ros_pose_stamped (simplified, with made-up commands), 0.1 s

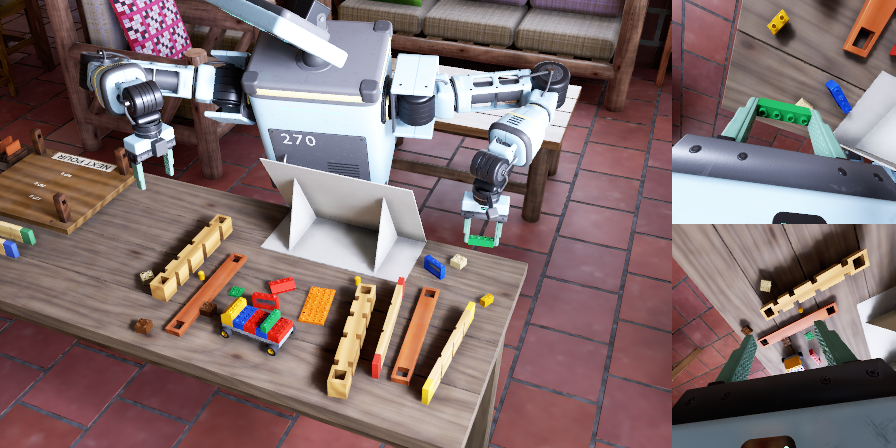R 385 -335 310, 1 -3 -100, -88 47 -2, 75. L 242 450 127, 1 0 -100, -2 -100 0, 63. Base. Camera 1763 433 1244, -79 -19 -58, -21 98 -2
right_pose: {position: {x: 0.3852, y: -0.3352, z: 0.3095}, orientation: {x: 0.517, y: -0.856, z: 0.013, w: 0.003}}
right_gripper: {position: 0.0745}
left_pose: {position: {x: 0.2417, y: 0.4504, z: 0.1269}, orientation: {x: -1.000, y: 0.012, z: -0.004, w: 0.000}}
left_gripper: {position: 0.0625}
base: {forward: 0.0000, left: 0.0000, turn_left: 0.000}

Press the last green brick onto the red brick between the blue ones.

right_pose: {position: {x: 0.3853, y: -0.3355, z: 0.3093}, orientation: {x: 0.517, y: -0.856, z: 0.013, w: 0.003}}
left_pose: {position: {x: 0.2791, y: 0.4269, z: 0.1626}, orientation: {x: -0.999, y: -0.045, z: -0.006, w: -0.004}}
left_gripper: {position: 0.0528}
base: {forward: 0.0001, left: 0.0001, turn_left: 0.000}
